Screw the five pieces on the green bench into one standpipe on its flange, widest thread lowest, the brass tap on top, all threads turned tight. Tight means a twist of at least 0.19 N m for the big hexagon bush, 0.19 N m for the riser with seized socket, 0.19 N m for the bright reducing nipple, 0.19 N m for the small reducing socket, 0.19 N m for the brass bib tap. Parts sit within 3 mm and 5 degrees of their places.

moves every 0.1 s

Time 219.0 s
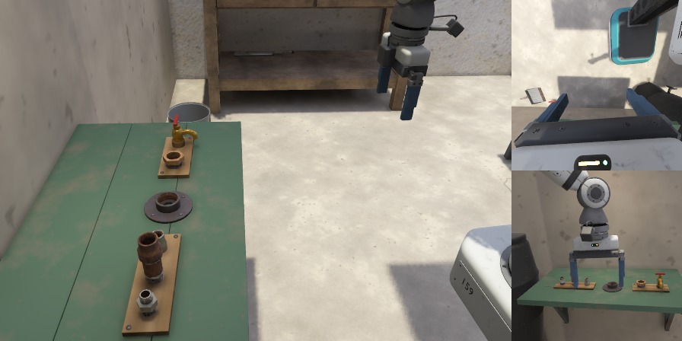C535 R575603455500600500516500401110e608491387

hold
B500500496
B500500484
B500500466
R501500501 B500500446
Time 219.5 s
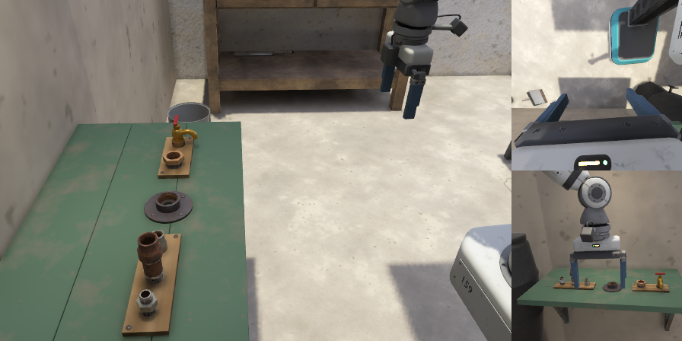C535 R578603457500600500513500401110e609491387

B500500428
B500500413
R501500500 B500500402
B501500395
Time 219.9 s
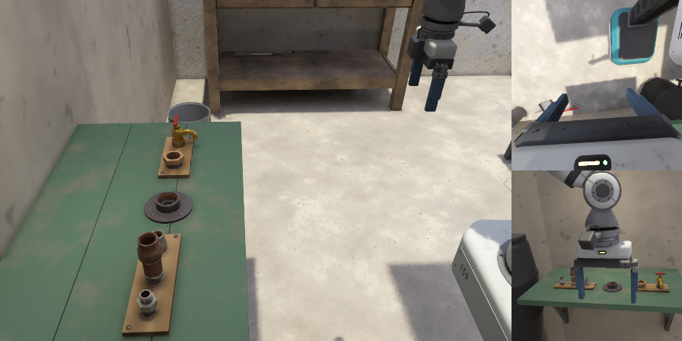C535 R595603465500600500496500400110e613491391

B501500398
B501501404
B500502415
B501501430
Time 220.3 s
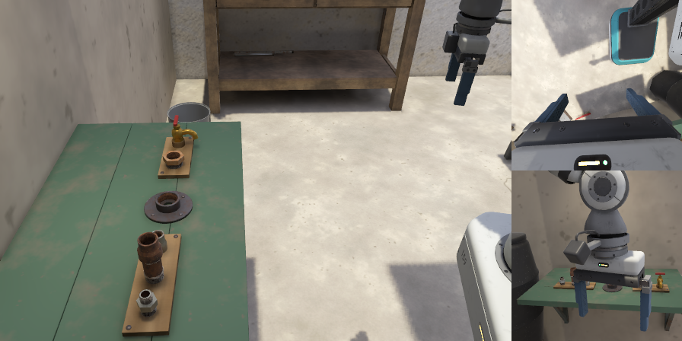C535 R614603471500600500478500402110e618491395

R498501501 B500501449
B501502469
B509502483
R498500501 B521502489
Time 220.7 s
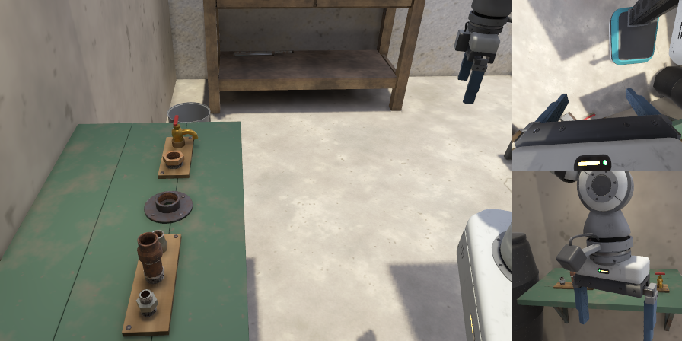C535 R617603473499600500473500404110e618491397

B532502491
B540501491
B546501491
B549501492
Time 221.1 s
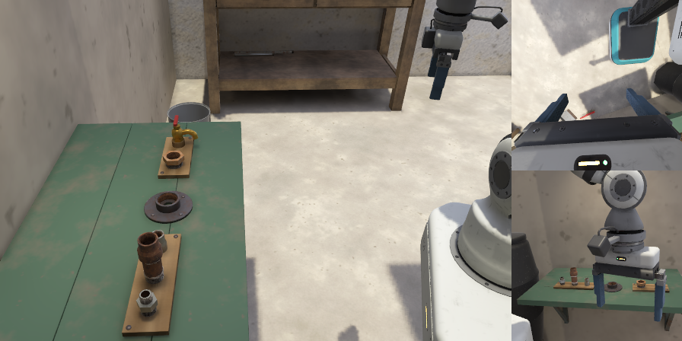C535 R600603477500600500473500404110e604491401

B549500492
B546500492
B539500492
B530500492
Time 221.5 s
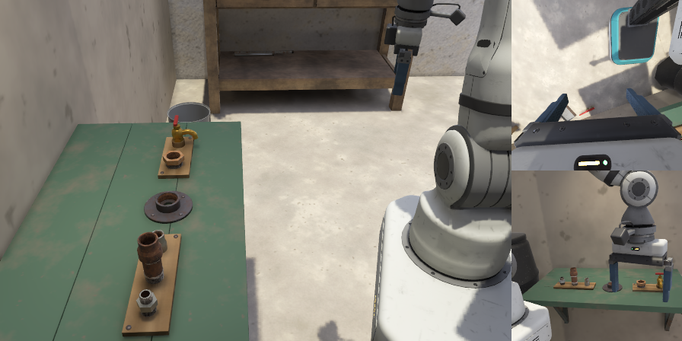C535 R583603482500600500473500404110e586491406

B519500492
hold
hold
hold
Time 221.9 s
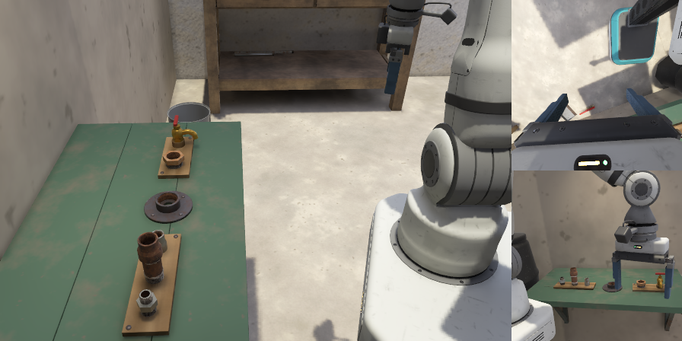C535 R581603483500600500472500404110e582491407

hold
hold
hold
hold
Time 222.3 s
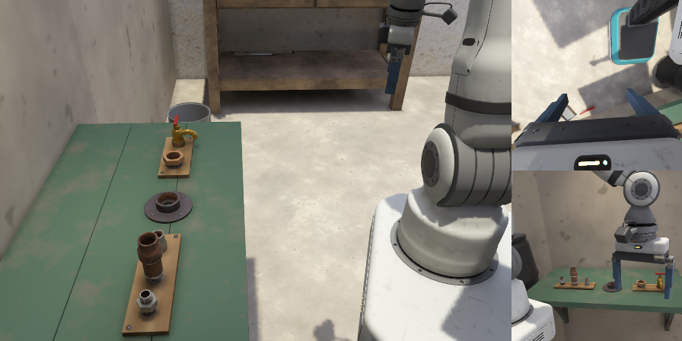C535 R581603483500600500472500404110e582491407

R492500500500494500460 B500500500
R483501500500487500460
R470503499500478500460
R459505499500472500465
